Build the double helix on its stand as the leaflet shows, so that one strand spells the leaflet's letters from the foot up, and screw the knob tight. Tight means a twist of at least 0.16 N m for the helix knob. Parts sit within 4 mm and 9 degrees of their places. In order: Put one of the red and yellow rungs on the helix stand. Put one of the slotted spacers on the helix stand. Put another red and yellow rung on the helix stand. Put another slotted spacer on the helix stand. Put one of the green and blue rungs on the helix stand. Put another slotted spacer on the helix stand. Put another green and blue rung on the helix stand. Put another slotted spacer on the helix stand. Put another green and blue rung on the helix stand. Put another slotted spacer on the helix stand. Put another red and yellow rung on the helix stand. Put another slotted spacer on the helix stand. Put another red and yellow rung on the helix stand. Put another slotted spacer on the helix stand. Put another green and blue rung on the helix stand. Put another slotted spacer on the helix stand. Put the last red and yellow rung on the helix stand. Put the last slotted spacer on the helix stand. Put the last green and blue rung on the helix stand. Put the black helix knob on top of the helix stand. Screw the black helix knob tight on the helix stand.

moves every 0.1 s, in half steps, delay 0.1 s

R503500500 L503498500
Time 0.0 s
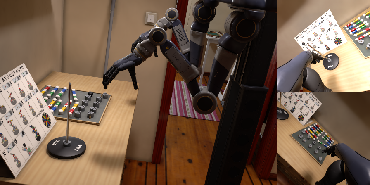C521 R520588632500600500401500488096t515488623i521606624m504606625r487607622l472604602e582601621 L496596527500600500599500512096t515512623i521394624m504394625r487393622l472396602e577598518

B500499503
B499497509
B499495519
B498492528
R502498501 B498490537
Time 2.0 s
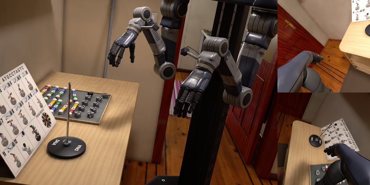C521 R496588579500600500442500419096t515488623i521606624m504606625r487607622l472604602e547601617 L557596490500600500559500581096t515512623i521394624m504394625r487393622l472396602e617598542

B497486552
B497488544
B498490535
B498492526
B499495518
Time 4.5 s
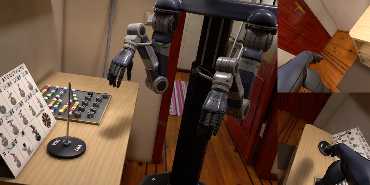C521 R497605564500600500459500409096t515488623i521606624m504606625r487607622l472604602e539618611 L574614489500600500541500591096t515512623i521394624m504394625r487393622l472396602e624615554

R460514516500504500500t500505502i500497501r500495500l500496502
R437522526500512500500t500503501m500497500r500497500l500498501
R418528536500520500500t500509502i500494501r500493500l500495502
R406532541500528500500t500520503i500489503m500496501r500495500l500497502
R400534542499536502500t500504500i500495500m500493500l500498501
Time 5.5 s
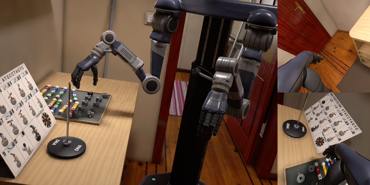C521 R455619581501600500424501436075t515502625i521593625m504591625r488593622l472593608e531617603 L574614489500600500541500591096t515512623i521394624m504394625r487393622l472396602e624615554

R399534543500540503500t500507500i500492500m500491500r500492500l500493501
R397532542500540503500t500504500m500495500l500494500
R397532542500540503500t500508500i500492500m500492500r500492500l500495500
R397532542502540501500t500509500i500495500m500495500r500495500l500496500
R397534542502538501500t500511500i500492500m500492500r500492500l500495500
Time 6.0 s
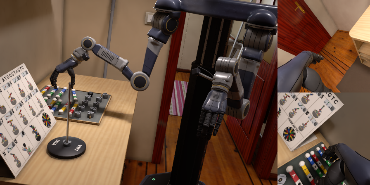C521 R426629593501600499405501468058t515510625i521583625m504583625r488583622l473582609e517613596 L574614489500600500541500591096t515512623i521394624m504394625r487393622l472396602e624615554

R397532542502538504500t500510500i500495500r500495500l500495500
R400532542502538504500t500506500i500492500m500492500r500492500l500492500
R405528538502530504500i500495500m500495500l500495500
R415524533502520504500t500503500i500495500m500495500r500495500l500495500
R434518526500512503500t500504500i500495500m500495500r500495500l500495500
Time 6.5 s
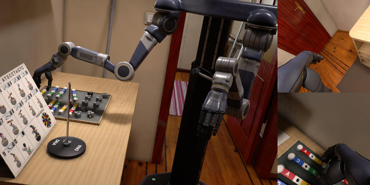C521 R395640606501600500400501504035t515522625i521572625m504572625r488572622l473573609e498603593 L574614489500600500541500591096t515512623i521394624m504394625r487393622l472396602e624615554

R456512518t500504500i500495500m500495500r500495500
R480502509t500504499i500498500m500499500r500496500
Rt501512497i500494499m500497499
Rt500502500i500498500m500499500
R503498500t500504499i500497499m500498499
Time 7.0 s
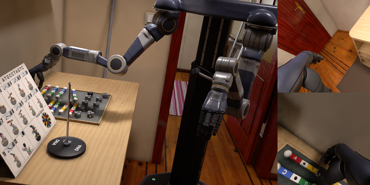C521 R387643609501600500400501507023t515529624i521567625m504567625r488567622l473569609e489597596 L574614489500600500541500591096t515512623i521394624m504394625r487393622l472396602e624615554

Rt499495501i500501500m500501500
Rm500500501
Rm500500501
hold
R504496501
hold
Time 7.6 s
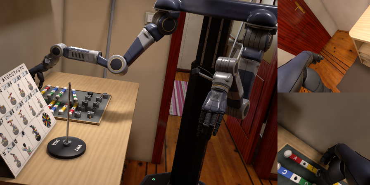C521 R387643609500600500400500507023t515528624i521565625m504566626r488567622l473569609e489597595 L574614489500600500541500591096t515512623i521394624m504394625r487393622l472396602e624615554

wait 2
Rt500499501i500502501
R502498501t500491502i501512503m500506501r500495497l500499500
Rt500477502i502526502m500520502r501482485l503487495
Rt500467500i502531500m501531502r502472463l506473480
Rt500470498i502528497m502533499r502479454l507472461
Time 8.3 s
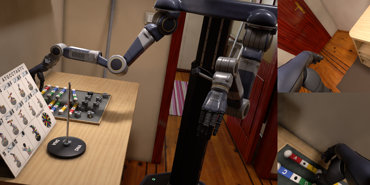C521 R387643609500600500400500507052t515514626i522583628m504578627r488554613l474561607e489597595 L574614489500600500541500591096t515512623i521394624m504394625r487393622l472396602e624615554

Rt500480496m502523497r501493465l502484460
Rt500491498i501507498r500501480l501496473
Rr500502494l500501487
Ri500502499r500501497
R503500500t500511501i500491501m500491500r500500498
